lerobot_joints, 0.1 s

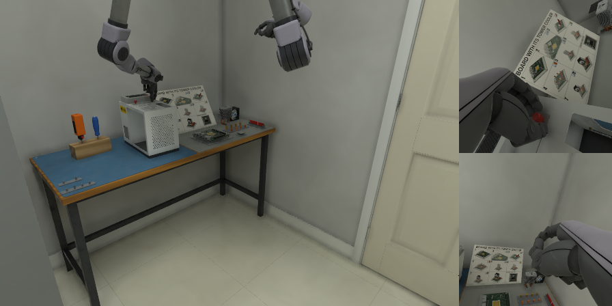R joints -7 21 136 62 -65 -6, 418 -141 1331, 13 60 -79, 75 46 47, 0, tips 33 78 95, 26 110 121, 5 40 64, -11 38 58, -27 36 55. L joints -10 19 81 -12 -34 37, 418 466 1023, 8 15 -99, -93 -36 -12, 20, tips 15 -30 124, 22 -64 125, 5 -64 125, -11 -40 66, -27 -38 59. Torso joints 802. Base. Camera -925 -478 1353, 87 31 -38, 34 -94 1
{"right_j1.pos": -7.0, "right_j2.pos": 21.0, "right_j3.pos": 136.3, "right_j4.pos": 62.3, "right_j5.pos": -65.3, "right_j6.pos": -6.0, "right_grip.pos": 0, "right_thumb_x.pos": 32.6, "right_thumb_y.pos": 78.2, "right_thumb_z.pos": 94.8, "right_index_x.pos": 26.4, "right_index_y.pos": 109.9, "right_index_z.pos": 121.2, "right_middle_x.pos": 5.0, "right_middle_y.pos": 40.1, "right_middle_z.pos": 63.8, "right_ring_x.pos": -11.3, "right_ring_y.pos": 37.8, "right_ring_z.pos": 58.4, "right_little_x.pos": -26.8, "right_little_y.pos": 36.1, "right_little_z.pos": 54.7, "left_j1.pos": -10.5, "left_j2.pos": 19.2, "left_j3.pos": 81.1, "left_j4.pos": -12.3, "left_j5.pos": -33.8, "left_j6.pos": 37.3, "left_grip.pos": 20, "left_thumb_x.pos": 15.3, "left_thumb_y.pos": -29.7, "left_thumb_z.pos": 124.4, "left_index_x.pos": 22.0, "left_index_y.pos": -64.3, "left_index_z.pos": 124.9, "left_middle_x.pos": 5.0, "left_middle_y.pos": -64.0, "left_middle_z.pos": 124.8, "left_ring_x.pos": -11.3, "left_ring_y.pos": -40.0, "left_ring_z.pos": 66.0, "left_little_x.pos": -27.1, "left_little_y.pos": -37.8, "left_little_z.pos": 59.3, "t1.pos": 801.7, "forward.pos": 0.0, "left.pos": 0.0, "turn_left.pos": 0.0}

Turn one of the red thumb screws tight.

{"right_j1.pos": -6.9, "right_j2.pos": 21.0, "right_j3.pos": 136.2, "right_j4.pos": 62.2, "right_j5.pos": -65.4, "right_j6.pos": -6.0, "right_grip.pos": 0, "right_thumb_x.pos": 32.8, "right_thumb_y.pos": 78.2, "right_thumb_z.pos": 94.8, "right_index_x.pos": 26.0, "right_index_y.pos": 110.0, "right_index_z.pos": 121.1, "right_middle_x.pos": 5.0, "right_middle_y.pos": 40.2, "right_middle_z.pos": 64.0, "right_ring_x.pos": -11.1, "right_ring_y.pos": 37.9, "right_ring_z.pos": 58.3, "right_little_x.pos": -26.6, "right_little_y.pos": 35.4, "right_little_z.pos": 55.3, "left_j1.pos": -6.7, "left_j2.pos": 13.6, "left_j3.pos": 76.2, "left_j4.pos": -33.9, "left_j5.pos": -45.3, "left_j6.pos": 71.1, "left_grip.pos": 21, "left_thumb_x.pos": 15.2, "left_thumb_y.pos": -29.0, "left_thumb_z.pos": 124.3, "left_index_x.pos": 22.0, "left_index_y.pos": -64.4, "left_index_z.pos": 124.8, "left_middle_x.pos": 5.0, "left_middle_y.pos": -63.6, "left_middle_z.pos": 124.6, "left_ring_x.pos": -11.4, "left_ring_y.pos": -39.9, "left_ring_z.pos": 66.1, "left_little_x.pos": -27.1, "left_little_y.pos": -37.7, "left_little_z.pos": 59.4, "t1.pos": 801.7, "forward.pos": 0.1, "left.pos": 0.0, "turn_left.pos": 0.0}
